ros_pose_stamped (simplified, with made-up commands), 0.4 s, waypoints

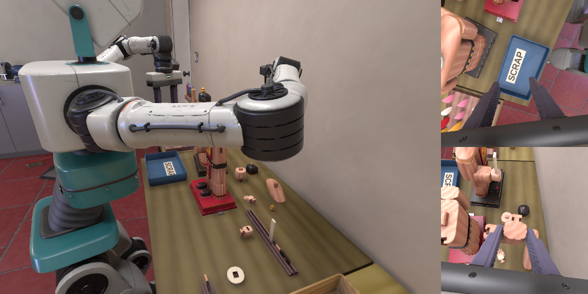R 515 -179 247, 24 52 -82, 91 -41 1, 45. L 328 150 255, 0 0 -100, -97 -24 0, 57. Base. Camera -1 -704 518, 52 75 -41, 83 -56 1
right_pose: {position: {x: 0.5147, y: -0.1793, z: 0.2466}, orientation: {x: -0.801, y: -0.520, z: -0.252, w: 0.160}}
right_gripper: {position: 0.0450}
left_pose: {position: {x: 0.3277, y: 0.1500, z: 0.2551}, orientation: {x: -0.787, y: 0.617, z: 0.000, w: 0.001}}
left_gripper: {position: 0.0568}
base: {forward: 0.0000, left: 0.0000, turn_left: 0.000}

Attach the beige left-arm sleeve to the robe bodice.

right_pose: {position: {x: 0.4298, y: -0.1969, z: 0.2932}, orientation: {x: -0.769, y: -0.568, z: -0.239, w: 0.173}}
right_gripper: {position: 0.0351}
left_pose: {position: {x: 0.3277, y: 0.1499, z: 0.2552}, orientation: {x: -0.787, y: 0.617, z: -0.001, w: 0.003}}
base: {forward: 0.0000, left: -0.0001, turn_left: 0.000}
